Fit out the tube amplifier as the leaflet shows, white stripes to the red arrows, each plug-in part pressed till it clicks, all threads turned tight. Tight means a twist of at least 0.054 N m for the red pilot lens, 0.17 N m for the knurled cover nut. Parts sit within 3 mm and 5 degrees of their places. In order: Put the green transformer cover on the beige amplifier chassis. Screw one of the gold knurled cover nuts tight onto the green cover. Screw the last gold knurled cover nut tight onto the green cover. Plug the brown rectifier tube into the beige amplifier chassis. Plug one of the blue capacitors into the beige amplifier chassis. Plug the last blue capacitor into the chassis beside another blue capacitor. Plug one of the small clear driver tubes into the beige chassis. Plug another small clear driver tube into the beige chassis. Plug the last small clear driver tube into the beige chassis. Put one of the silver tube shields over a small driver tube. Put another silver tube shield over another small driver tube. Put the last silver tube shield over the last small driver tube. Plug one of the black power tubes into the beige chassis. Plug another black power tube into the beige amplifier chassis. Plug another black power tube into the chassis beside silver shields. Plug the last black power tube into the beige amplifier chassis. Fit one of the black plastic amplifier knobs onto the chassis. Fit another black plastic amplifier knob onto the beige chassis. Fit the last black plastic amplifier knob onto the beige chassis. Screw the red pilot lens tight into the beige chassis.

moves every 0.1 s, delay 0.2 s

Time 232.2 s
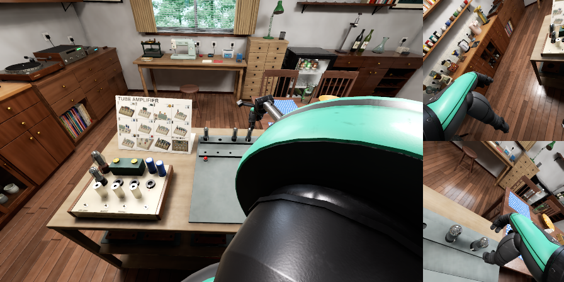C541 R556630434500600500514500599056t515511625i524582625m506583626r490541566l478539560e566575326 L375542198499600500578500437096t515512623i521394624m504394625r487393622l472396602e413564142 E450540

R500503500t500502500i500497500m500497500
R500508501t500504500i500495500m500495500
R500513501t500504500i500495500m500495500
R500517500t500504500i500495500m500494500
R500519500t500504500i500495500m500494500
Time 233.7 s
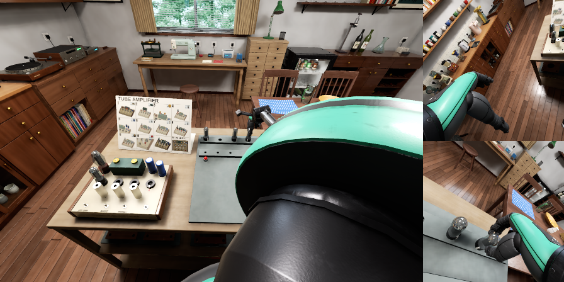C541 R556642434500600500514500599024t515524625i524564626m506563626r490541566l478539560e561577327 L375542198499600500578500437096t515512623i521394624m504394625r487393622l472396602e413564142 E450540

R500499500t504536486i497485494m499484492r500500497l501500497
R500496500t504537484i498483493m499483491
R500491500t504537484i498480492m499481491r500500497l501500497
R499486500r500500497
R499480500l500500498
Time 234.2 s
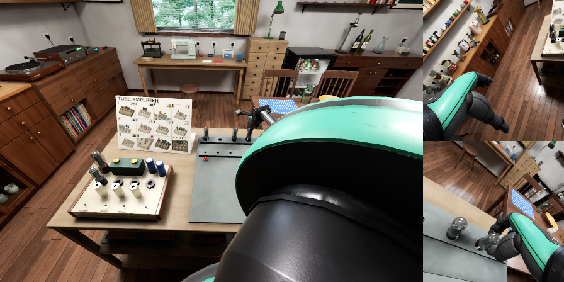C541 R556641434500600500514500599020t516528624i525564625m505562625r490541563l479539556e562577327 L375542198499600500578500437096t515512623i521394624m504394625r487393622l472396602e413564142 E450540

R498474499500499500500m501483492r500500497l500500498
R495468497500498501500
R486463492500497501500i494479492r500501497l500501498
R477460488499497500500
R468461483499496500500e511496495
